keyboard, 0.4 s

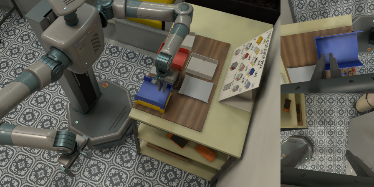R -314 1179 328, 0 100 0, -52 0 -85, 128. L 65 1287 753, 0 100 0, -92 1 39, 14. Base. Camera 1439, -4 87 49, 100 4 0

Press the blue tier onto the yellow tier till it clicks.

L> a27 f47 w12 x14
